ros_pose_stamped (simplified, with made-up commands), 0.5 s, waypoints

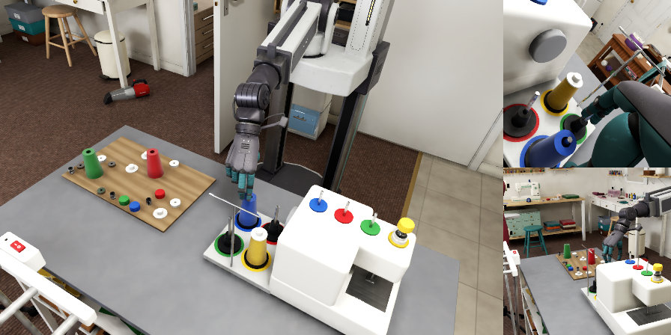R 634 172 161, 2 3 -100, 90 43 3, 61, tips 15 9 122, 24 85 123, 6 85 123, -8 30 74, -18 31 66. Base. Camera 1201 523 798, -65 -39 -65, -56 82 6
pose: {position: {x: 0.6336, y: 0.1721, z: 0.1607}, orientation: {x: -0.534, y: -0.845, z: -0.016, w: 0.001}}
gripper: {position: 0.0610}
thumb: {thumb_x: 0.0151, thumb_y: 0.0088, thumb_z: 0.1222}
index: {index_x: 0.0240, index_y: 0.0850, index_z: 0.1234}
middle: {middle_x: 0.0065, middle_y: 0.0846, middle_z: 0.1229}
ring: {ring_x: -0.0084, ring_y: 0.0300, ring_z: 0.0740}
little: {little_x: -0.0176, little_y: 0.0310, little_z: 0.0660}
base: {forward: 0.0000, left: 0.0000, turn_left: 0.000}

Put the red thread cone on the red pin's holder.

pose: {position: {x: 0.6756, y: -0.0148, z: 0.1748}, orientation: {x: -0.693, y: -0.721, z: -0.009, w: 0.000}}
gripper: {position: 0.0606}
thumb: {thumb_x: 0.0150, thumb_y: 0.0099, thumb_z: 0.1222}
index: {index_x: 0.0240, index_y: 0.0853, index_z: 0.1235}
middle: {middle_x: 0.0064, middle_y: 0.0855, middle_z: 0.1229}
ring: {ring_x: -0.0084, ring_y: 0.0309, ring_z: 0.0769}
little: {little_x: -0.0178, little_y: 0.0324, little_z: 0.0700}
base: {forward: 0.0000, left: 0.0003, turn_left: 0.000}
